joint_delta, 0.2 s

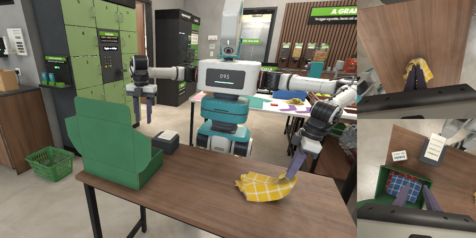R joints 93 50 -77 91 92 -105 31, 492 -286 222, 0 0 -100, -19 98 0, 45. L joints 97 66 -103 95 101 -79 -61, 468 344 113, 1 -17 -99, 100 2 0, 3. Torso joints 402. Base. Camera 1186 205 558, -85 -38 -36, -42 91 2

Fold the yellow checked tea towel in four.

L486509498487496510477503 B500500500
